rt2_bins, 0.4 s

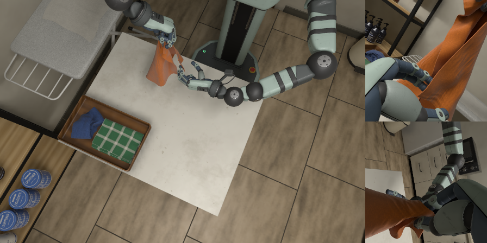R 509 -151 390, 21 14 -97, -52 85 1, 0, tips 9 36 105, 20 39 104, 1 43 105, -8 36 47. L 483 -87 239, -65 -75 -8, -76 65 0, 36, tips 12 -15 105, 20 -63 106, 5 -64 105, -8 -34 55. Base. Camera 885 79 1065, -24 -11 -96, -41 91 -1

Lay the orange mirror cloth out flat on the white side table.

0 128 128 128 128 128 128 255 128 128 128 128 128 128 128 128 128 128 128 128 124 122 128 128 128 128 139 128 128 128 128 128 128 128 128 128 128 128 128 128 128 128
